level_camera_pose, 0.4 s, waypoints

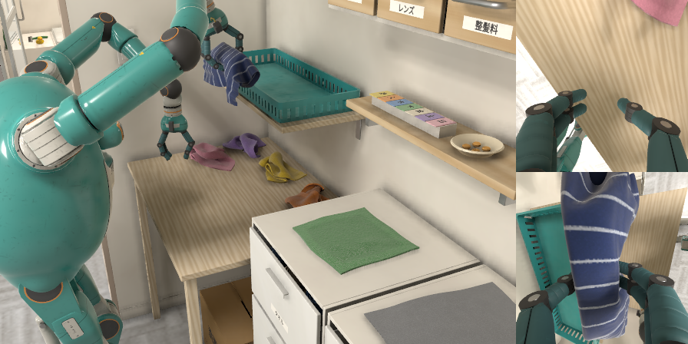R -92 368 1473, 34 93 14, -86 37 -35, 46, tips 0 -38 146, 12 25 146, -12 25 147. L -296 744 1689, 0 100 -1, 99 0 -11, 44, tips 0 31 146, 12 -30 147, -12 -30 147. Base. Camera 868, -1 43 90, 100 3 0
R477592618534593514414537465046t500500500i500500500m500500500 L426686672500600499599500489044t500500500i500500500m500500500 B500500500

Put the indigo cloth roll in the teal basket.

R477592618534593514414537465031t500513498i500491498m500490497 B506502500
